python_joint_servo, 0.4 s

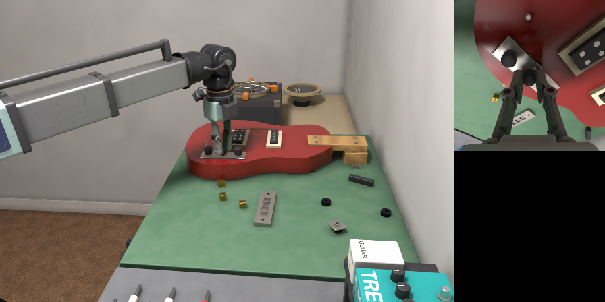R joints 43 93 153 158 0 -93 -93, 611 -527 79, 1 0 -100, 77 -64 0, 18. Torso joints 621. Base. Camera -322 -708 526, 88 16 -44, 16 -99 -5
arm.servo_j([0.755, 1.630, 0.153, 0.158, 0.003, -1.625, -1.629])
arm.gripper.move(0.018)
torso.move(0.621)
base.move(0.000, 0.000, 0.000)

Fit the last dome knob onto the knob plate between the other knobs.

arm.servo_j([0.755, 1.607, 0.153, 0.158, 0.003, -1.605, -1.629])
arm.gripper.move(0.000)
